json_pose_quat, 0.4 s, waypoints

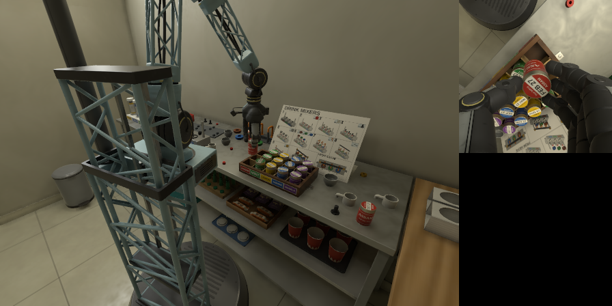R 392 -182 976, 6 2 -100, 86 50 6, 41, tips 0 -31 176, 30 24 177, 0 33 179, -30 23 177. Base. Camera -435 -510 1367, 78 43 -46, 47 -88 -3
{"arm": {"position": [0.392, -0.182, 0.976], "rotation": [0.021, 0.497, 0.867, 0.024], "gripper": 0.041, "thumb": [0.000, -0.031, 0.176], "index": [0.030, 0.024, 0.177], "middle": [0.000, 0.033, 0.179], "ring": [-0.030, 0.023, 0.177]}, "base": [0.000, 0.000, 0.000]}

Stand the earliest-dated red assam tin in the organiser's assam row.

{"arm": {"position": [0.389, -0.169, 0.961], "rotation": [0.017, 0.497, 0.867, 0.027], "gripper": 0.027, "thumb": [0.000, -0.026, 0.175], "index": [0.030, 0.023, 0.177], "middle": [0.000, 0.024, 0.177], "ring": [-0.030, 0.024, 0.177]}}
